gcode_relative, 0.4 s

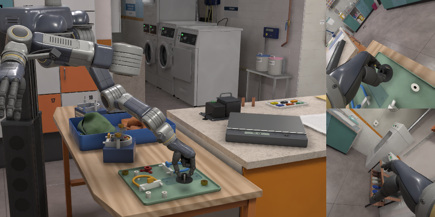R 83 -629 424, 0 -34 -94, 14 -93 34, 96, tips 15 -12 123, 21 106 124, 4 106 125, -13 107 122, -28 104 102. L 524 -165 66, 0 0 -100, -100 0 0, 9, tips 15 -30 124, 15 -64 125, 7 -44 67, -10 -40 60, -21 -40 54. Base. Camera 451 -1596 699, 0 97 -26, 100 1 1

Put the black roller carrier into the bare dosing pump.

T2 G91 G1 X14.7 Y44.6 Z84.2 A-0.9 B-0.8 C4.3 S0.0
T2 M100 (middle) 0.1 -0.1 -3.8
T2 M100 (ring) 0.1 -0.5 -1.3
T2 M100 (little) -0.4 -1.3 -2.2
